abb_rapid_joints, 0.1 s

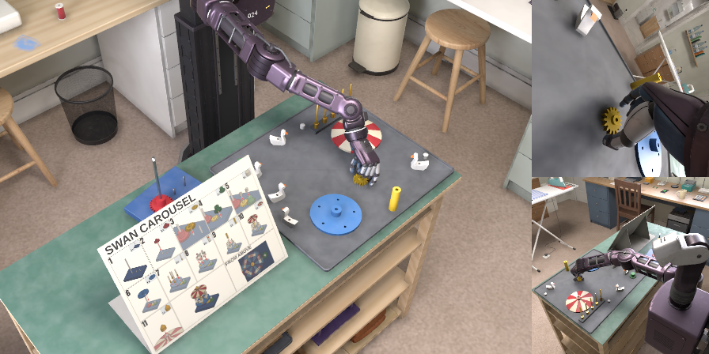R joints 82 12 -108 42 -118 49 -138, 702 -129 823, 1 -26 -97, 100 5 0, 37, tips 12 5 104, 12 74 105, 5 36 62, -8 34 56, -18 33 50. Torso joints 617. Base. Camera 1455 -1178 2197, -50 45 -74, 67 74 0
MoveAbsJ [82.3,12.0,-108.0,42.4,-118.3,48.5,-137.9], vmax, fine, tool0;
g_MoveTo 37.5;
Set_thumb [12.1,4.9,104.2];
Set_index [12.3,73.5,105.5];
Set_middle [5.3,36.3,62.2];
Set_ring [-8.0,34.2,55.6];
Set_little [-17.7,33.2,49.6];
Set_torso [617.3];
Set_base [0.0,0.0,0.0];

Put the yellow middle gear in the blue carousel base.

MoveAbsJ [81.5,11.6,-108.2,41.7,-118.7,47.8,-137.6], vmax, fine, tool0;
g_MoveTo 37.0;
Set_index [12.4,73.7,105.5];
Set_middle [5.3,36.4,62.3];
Set_ring [-8.0,34.3,55.7];
Set_little [-17.3,33.3,48.8];
Set_base [-0.1,0.2,0.0];
